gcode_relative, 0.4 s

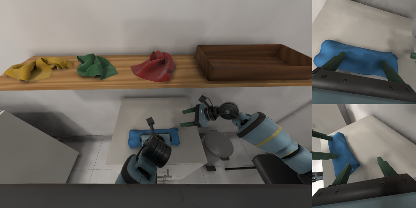R 505 -151 842, 23 74 -63, 95 -30 -1, 77. L 418 3 824, 62 2 -78, 4 -100 0, 107. Base. Head 0 49. Camera 186 0 1323, 66 0 -75, 0 -100 0

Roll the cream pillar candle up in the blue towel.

T2 G91 G1 X3.5 Y0.2 Z-6.7
